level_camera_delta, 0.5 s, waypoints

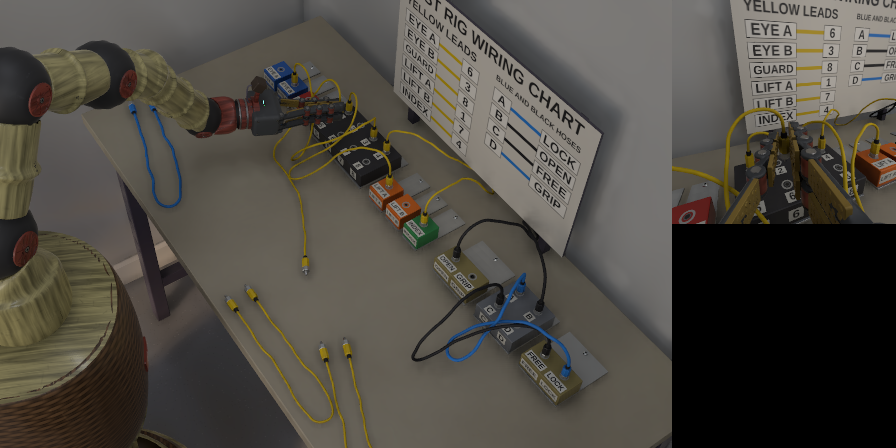R 3 1379 1433, 96 12 23, 24 -2 -97, 13. Base. Camera 1502, 1 78 63, 100 -1 0

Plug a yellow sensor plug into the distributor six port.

R503532500500501500487 B500500500
